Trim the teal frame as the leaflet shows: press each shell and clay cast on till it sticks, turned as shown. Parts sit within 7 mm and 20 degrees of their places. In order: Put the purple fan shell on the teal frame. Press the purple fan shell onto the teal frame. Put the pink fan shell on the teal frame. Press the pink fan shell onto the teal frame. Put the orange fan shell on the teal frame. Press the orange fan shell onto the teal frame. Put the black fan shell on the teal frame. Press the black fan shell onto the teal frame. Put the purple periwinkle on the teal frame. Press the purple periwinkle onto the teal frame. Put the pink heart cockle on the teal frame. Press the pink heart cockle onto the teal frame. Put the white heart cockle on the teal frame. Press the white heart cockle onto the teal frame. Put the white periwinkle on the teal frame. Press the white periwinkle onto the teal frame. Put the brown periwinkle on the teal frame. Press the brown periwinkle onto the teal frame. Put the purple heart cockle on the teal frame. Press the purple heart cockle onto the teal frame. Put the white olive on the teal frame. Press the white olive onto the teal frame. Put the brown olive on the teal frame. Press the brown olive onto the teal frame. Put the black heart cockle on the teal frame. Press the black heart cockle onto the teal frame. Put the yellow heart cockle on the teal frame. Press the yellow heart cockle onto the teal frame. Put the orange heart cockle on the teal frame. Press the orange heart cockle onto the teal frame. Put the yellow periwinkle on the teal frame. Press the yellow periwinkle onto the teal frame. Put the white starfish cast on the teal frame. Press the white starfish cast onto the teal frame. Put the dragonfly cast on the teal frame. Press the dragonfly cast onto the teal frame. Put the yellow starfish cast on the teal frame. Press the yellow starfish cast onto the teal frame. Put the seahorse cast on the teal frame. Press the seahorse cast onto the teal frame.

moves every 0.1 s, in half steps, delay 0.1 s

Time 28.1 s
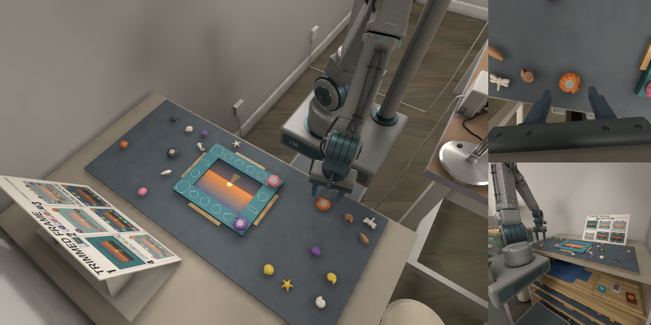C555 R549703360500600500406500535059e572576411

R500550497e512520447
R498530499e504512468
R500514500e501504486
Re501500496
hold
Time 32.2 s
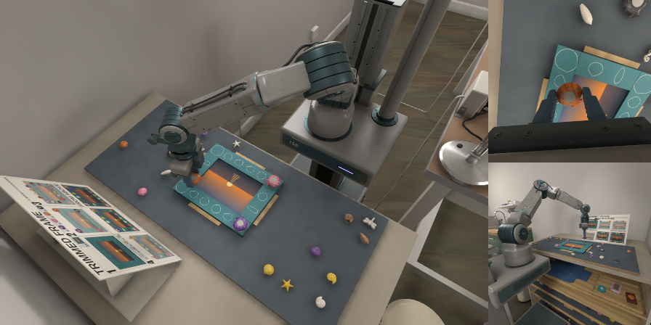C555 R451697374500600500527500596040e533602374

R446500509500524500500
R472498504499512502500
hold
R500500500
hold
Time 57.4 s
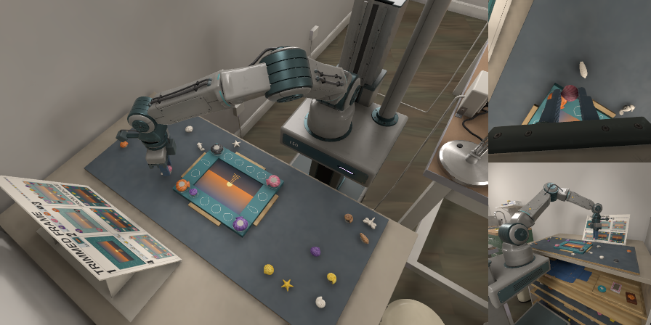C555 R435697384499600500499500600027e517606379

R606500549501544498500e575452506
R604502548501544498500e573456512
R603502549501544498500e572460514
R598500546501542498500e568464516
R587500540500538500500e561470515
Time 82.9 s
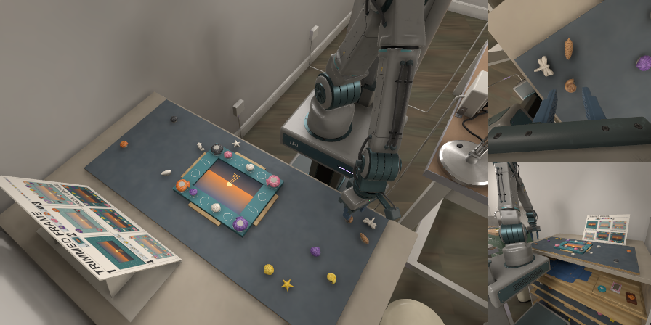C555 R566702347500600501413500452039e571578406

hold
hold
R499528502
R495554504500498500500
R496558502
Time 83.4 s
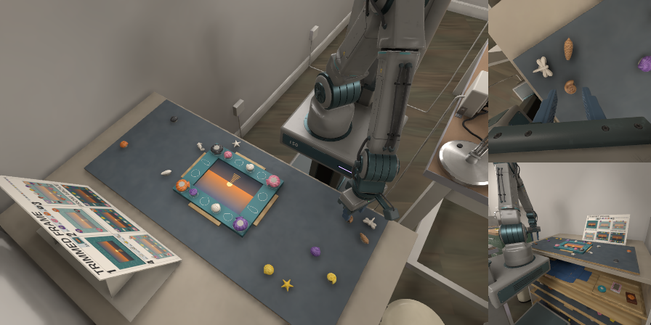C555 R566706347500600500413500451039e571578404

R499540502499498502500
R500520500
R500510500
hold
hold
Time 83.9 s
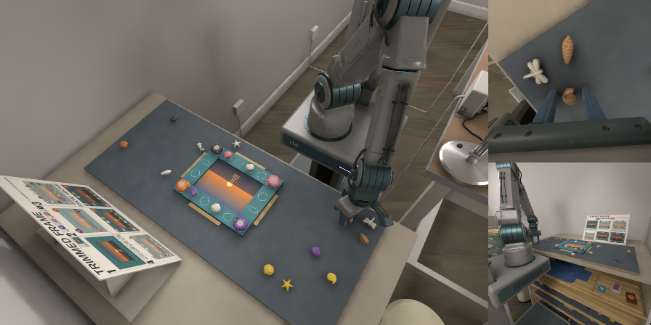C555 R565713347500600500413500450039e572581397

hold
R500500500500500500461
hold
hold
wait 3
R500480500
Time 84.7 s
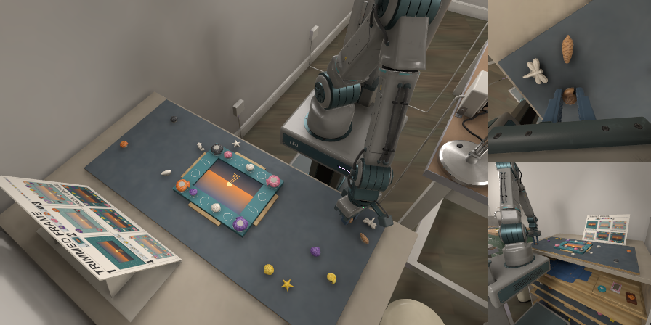C555 R565713347500600500413500450021e572581397

R499458502
R488442503501510498500
R473438503501520498500
R454448501500536500500
R439460502500548500500
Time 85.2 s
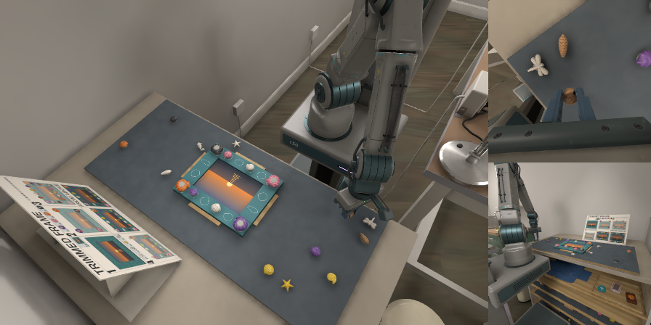C555 R563703347500600500410500456021e570578405

R422476502500560500500
R412488502500568500500
R408496504500572500500e492504484
R408498504500574500500e495508476
R408500504500572500500
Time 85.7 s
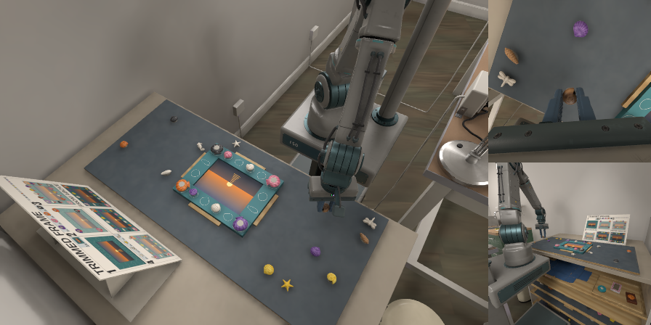C555 R544697348500600500400500507021e566577407

R406500502500572500500
R405500504500572500500
R406500502500572500500
R408500504500572500500
R408500504502572501500
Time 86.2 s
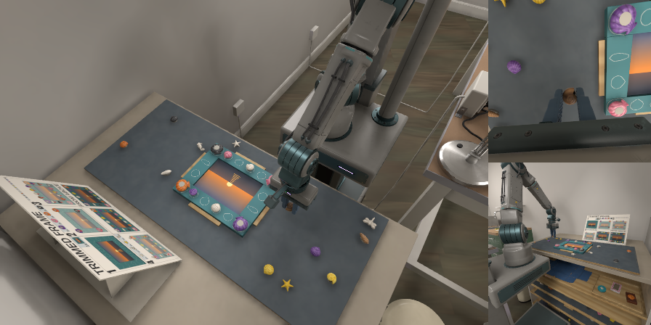C555 R520697348500600500425501566021e562580399

R408500504502572501500
R409500502500572500500
R408500504500572500500
R408500504500572500500e472534447
R413500503500568500500e473536450
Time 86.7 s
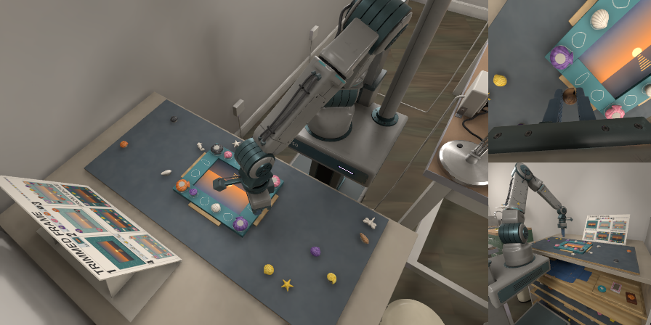C555 R497697349500600500479500598021e556586387

R423500503499560502500e472534457
R439500502499546502500
R457500501500534500500
R477500500500518500500
R492500501
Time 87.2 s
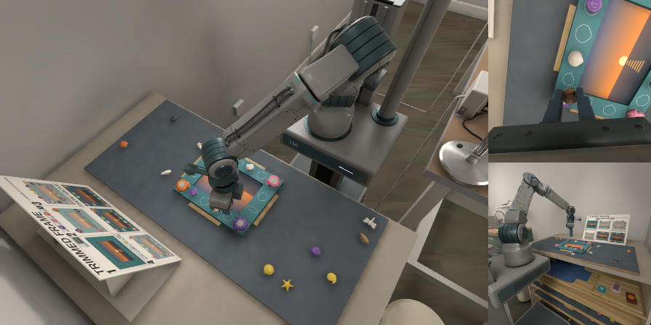C555 R479697349500600500527500596021e550594377

hold
hold
R500500500500500500500
R501514498500500500509
R501540498
R501556498
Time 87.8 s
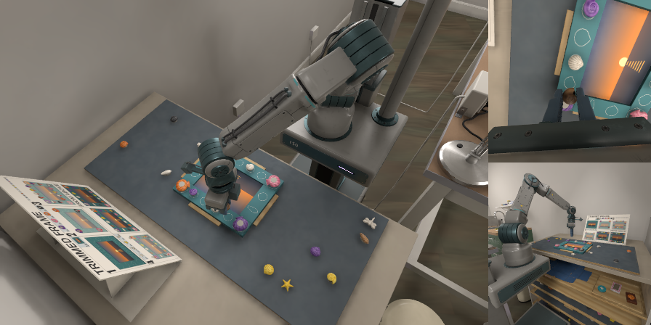C555 R478698349500600500529500596021e549595377

R503552500500502500500
R503538500
R500526500500500500509
R500516500
R500506500
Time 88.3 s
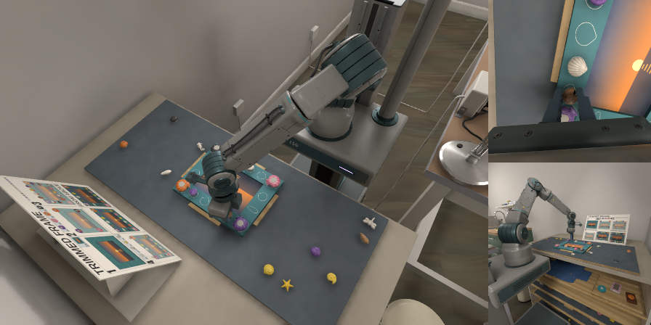C555 R478709349500600500530500595022e546599372

R500504500500500500510
R500504500500500500508
hold
hold
hold
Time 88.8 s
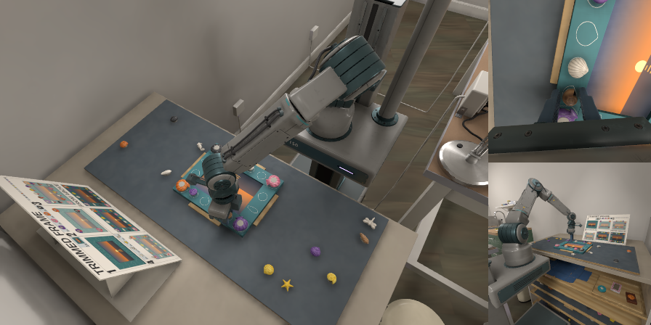C555 R478710349500600500530500595030e546599372

hold
R500476500
R500458500
R500462500
R500484500500500500470
R500498500
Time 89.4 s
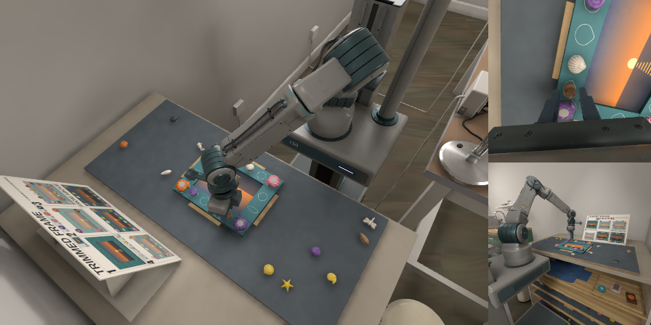C555 R478704349500600500530500595030e547597374

R500504500
R500508500
R500510500
R500510500
R500510500
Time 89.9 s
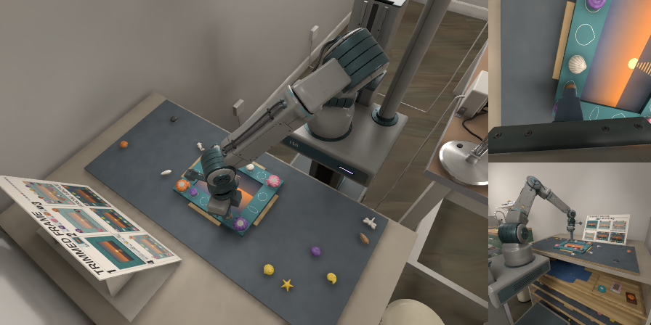C555 R478705349500600500530500595000e547597374

R500508500
hold
hold
R500488500
R501470498e514490508
R511462496500492500500e520484513
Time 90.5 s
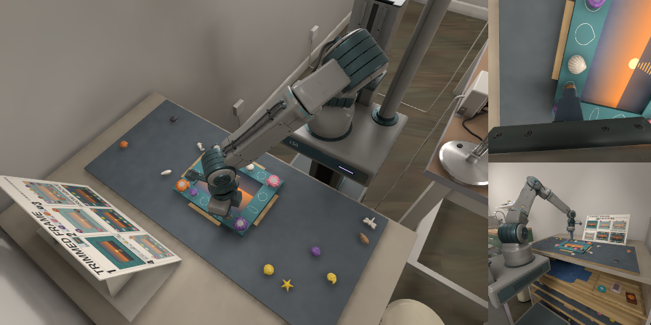C555 R479705349500600500530500595000e547597374

R527468490500482500540
R547480480500470500540
R563486472500458500536
R579492464500448500500
R589494461500442500500
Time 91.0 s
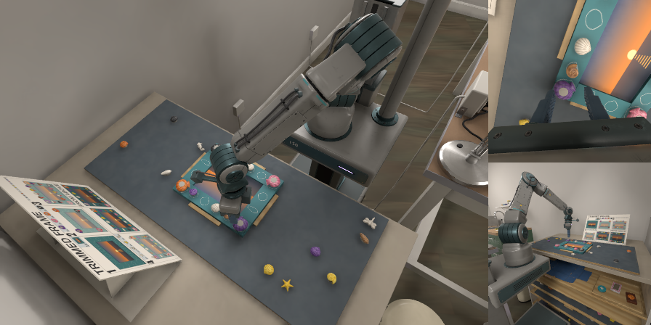C555 R487698345500600500511500599046e553592379

R594496460500438500500
R594498460500438500500
R595500459500438500500
R594500458500438500500e533492512
R595500459500438500500e534496508
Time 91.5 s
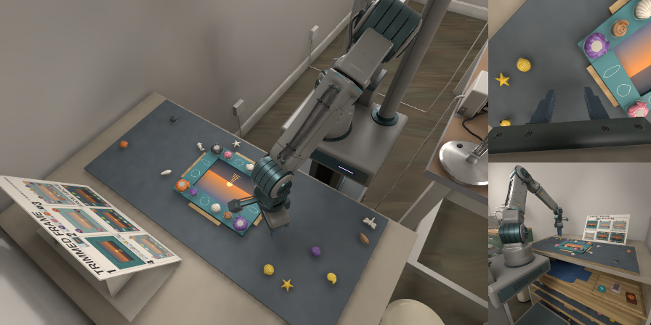C555 R510697335500600500459500591046e562587385

R593500459500438500500
R589504461500442500500
R578508466500448500500
R562520474500460500500
R544526481500470500500
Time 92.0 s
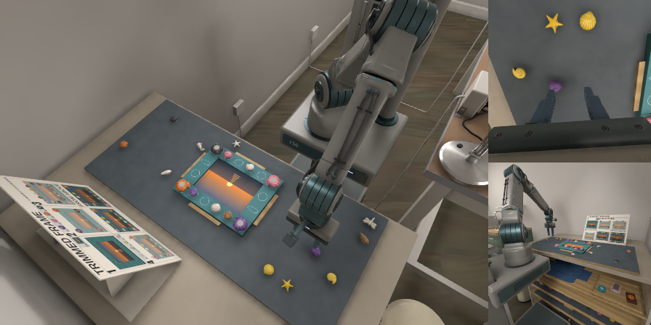C555 R533698325500600500419500558046e569586387

R524520491
R508508496
hold
hold
hold
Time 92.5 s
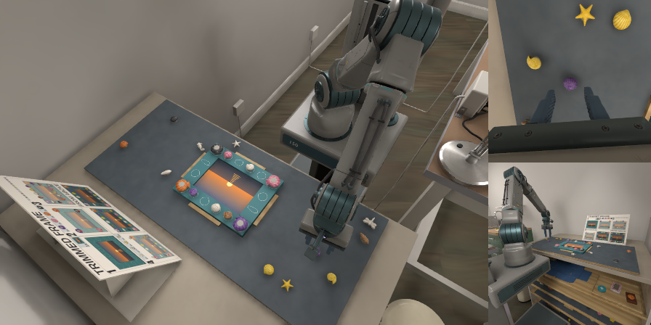C555 R539702323500600500412500547046e570588385

R499528502
R498554503
R499560502
R500540500
R500520500
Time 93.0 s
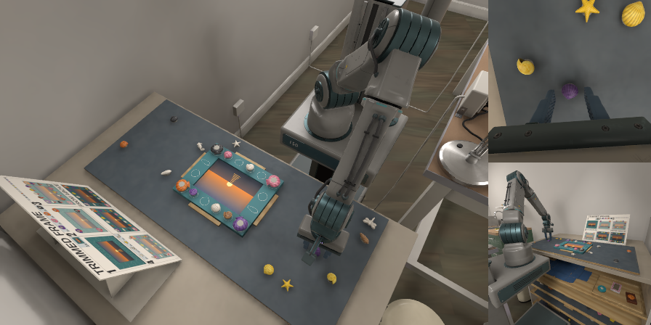C555 R539711323500600500412500547046e570591380

R500510500
hold
hold
R499498502500500500460
R499498502500500500460
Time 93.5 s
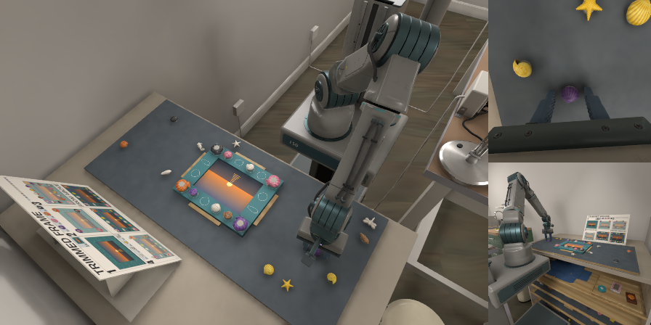C555 R539713323500600500412500547046e569592378

R500500500500500500469
hold
R500500500
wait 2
R500480500
R499460502500502500500
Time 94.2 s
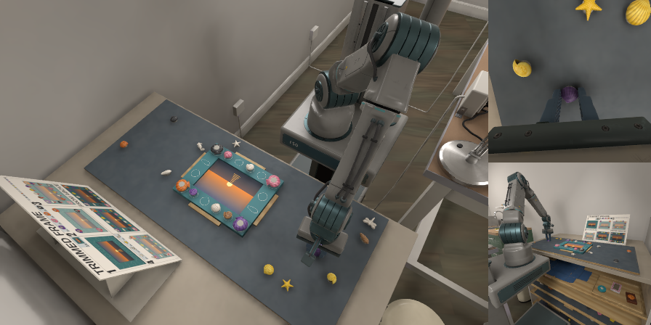C555 R539713323500600500412500547026e569592378

R487442510500506500500
R474440521500512500500
R455448534500520500500
R437462548500528500500e486480532
R421476559501536498500
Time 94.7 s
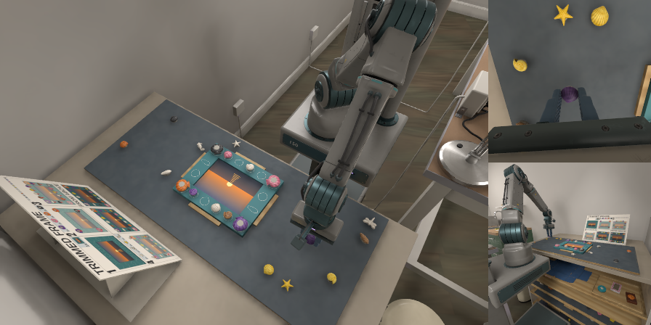C555 R534701327500600500416500554026e568586387

R412486564501540498500
R406496570500542500500
R406500570500542500500
R409500569500542500500
R407500568502540501500
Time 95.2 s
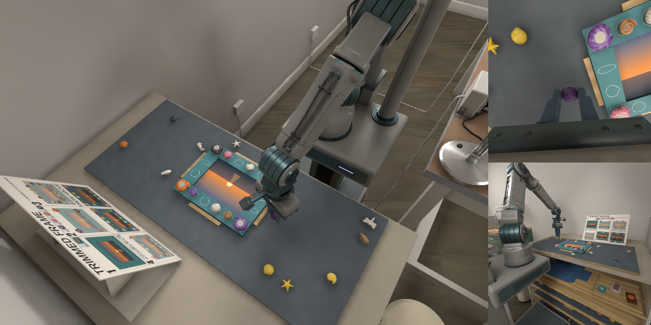C555 R510697345501600500442501582026e561583392

R406500570502540501500e470506493
R406500570500542500500
R407500568500542500500
R408500571500542500500
R407500571502542501500
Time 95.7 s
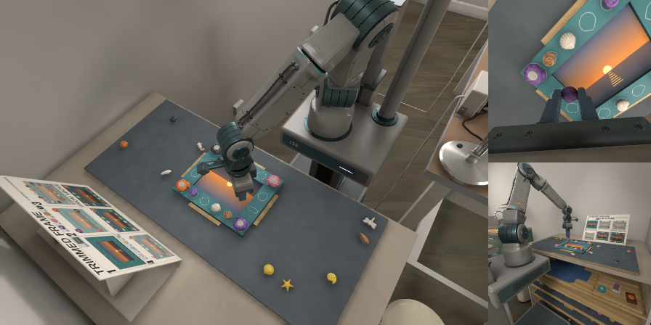C555 R486697362501600500475500597026e551585391

R409500569502542501500
R407500568500540500500
R407500568500540500500e443528483
R414500566500538500500
R423500557500536500500
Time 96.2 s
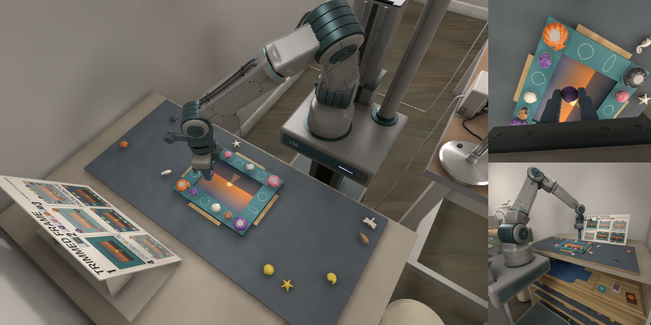C555 R462697379501600500511500599026e538590387

R439500545499528502500
R455500534502520501500
R478500516502510501500
hold
hold
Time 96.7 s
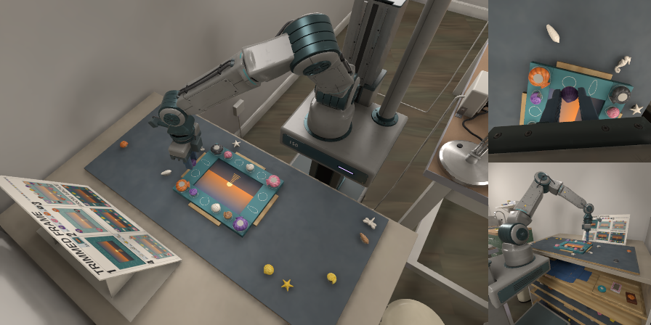C555 R451697388500600500530500595026e527595386

R502498501
hold
hold
R501526498500500500509
R502550497
R501558498
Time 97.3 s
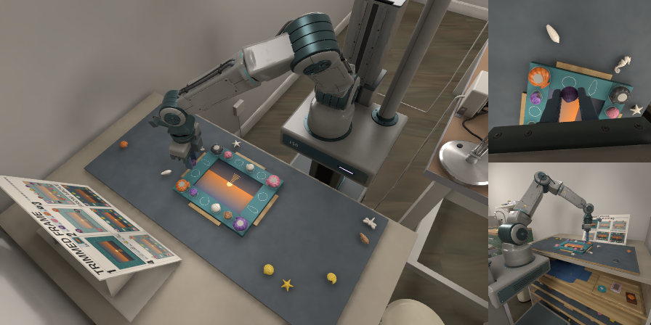C555 R451699388500600500529500596027e527596386

R498546499499500502509
R500534500
R501522498
R501510498
R500506500500500500510
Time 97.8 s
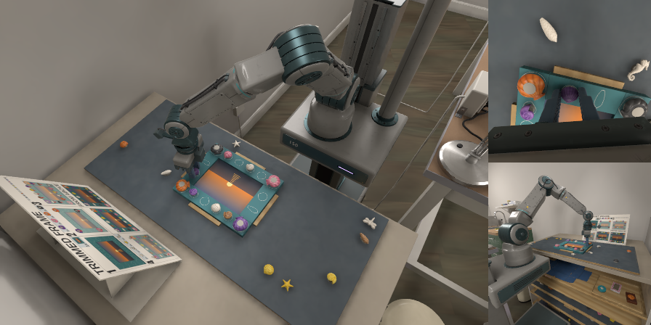C555 R451709388500600500529500596028e523599383

R500506500500500497508
hold
hold
hold
hold
hold
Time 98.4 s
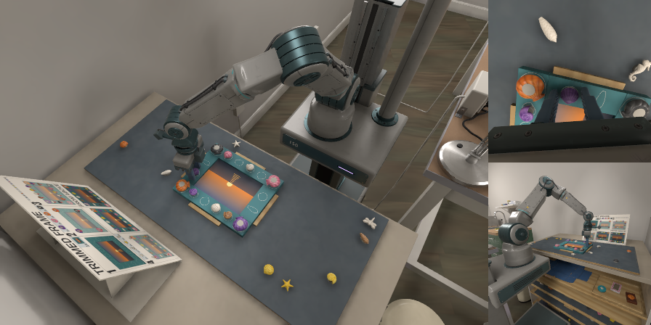C555 R451710388501600500529500596036e522600383

R500480500
R500464500e519488502
R502468501
R503486500500500500464
R500500500
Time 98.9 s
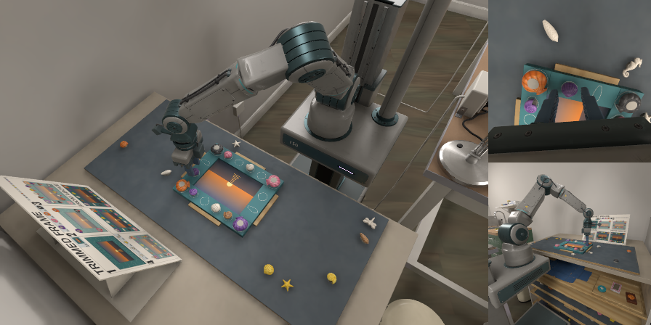C555 R451705388500600500529500596036e525598384

R500504500
R500508500
R500510500
R500510500
R500510500
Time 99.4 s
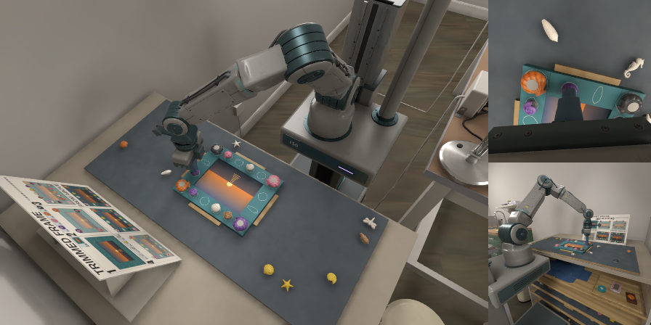C555 R451706388500600500529500596000e524599383

R500508500
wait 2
R500488500
R497470500
R487460500500492500500
R473464503500482500530
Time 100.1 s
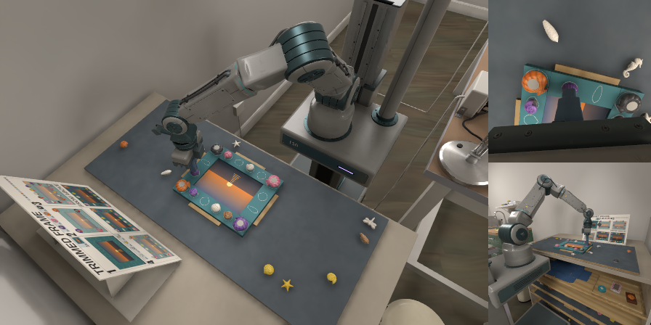C555 R451704388500600500529500596000e525598384

R449474505502470501500
R431482506502458501500
R421494509500452500500
R418504509500452500500
R432518507499458502500
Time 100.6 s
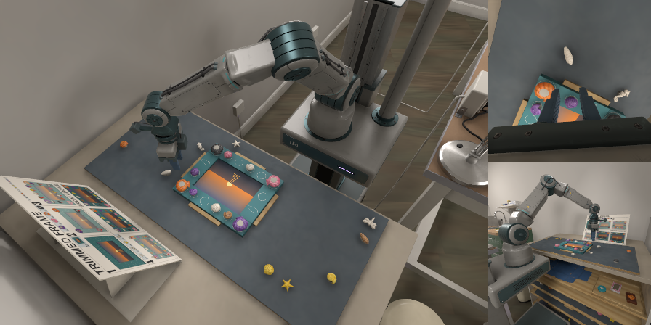C555 R438698388500600500501500600030e517600387

R450524503499470502500
R474520501499484502500
hold
hold
R502498501500500500500
